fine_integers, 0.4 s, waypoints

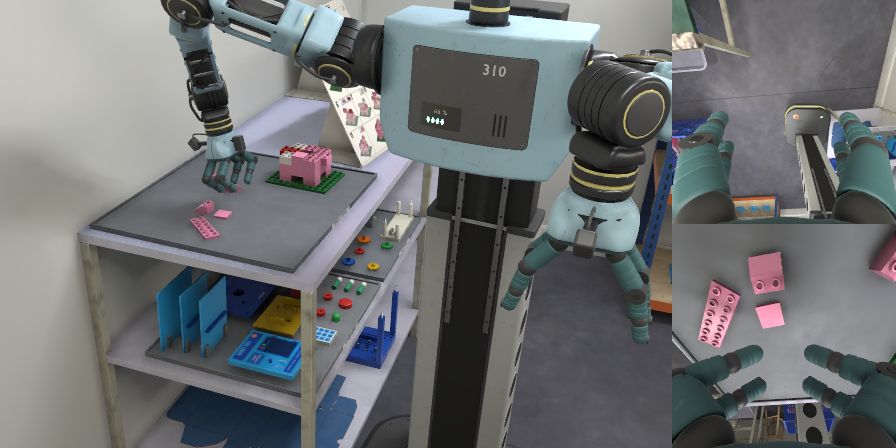R -23 -535 68, 1 24 -97, -100 3 0, 35, tips 19 -26 110, 19 25 110, -19 26 110, -19 -25 110. L 505 236 311, 0 0 -100, 0 -100 0, 112, tips 19 66 131, 19 -66 131, -19 -66 131, -19 66 131. Base. Camera 1195 274 728, -81 -37 -45, -43 90 2
-2314,-53477,6824,-20520,21251,2541,3480,1859,-2560,10988,1857,2540,10967,-1857,2586,11035,-1857,-2526,10964,50464,23596,31105,-31413,-17,26,11170,1856,6610,13104,1857,-6607,13104,-1857,-6607,13105,-1857,6614,13101,0,0,0

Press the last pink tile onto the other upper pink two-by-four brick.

-1199,-53920,3804,-22781,19115,2767,3468,1860,-2553,10951,1857,2620,11030,-1857,2544,10964,-1857,-2523,10950,50437,23630,31047,-31419,-23,11,11170,1856,6610,13104,1857,-6607,13104,-1857,-6607,13104,-1857,6614,13101,58,7,0
